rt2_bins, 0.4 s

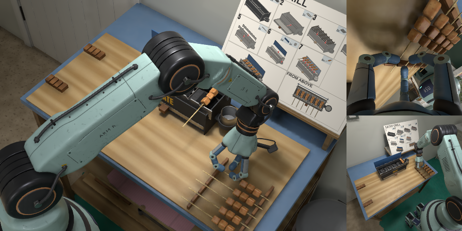R 405 -249 43, -42 2 -91, -91 3 42, 22, tips 0 -19 133, 16 10 133, -16 10 133. Base. Camera -260 -525 1242, 49 34 -80, 58 -82 0

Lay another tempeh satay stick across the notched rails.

0 128 129 114 128 128 128 245 128 133 128 123 125 128 132 125 128 128 128 128
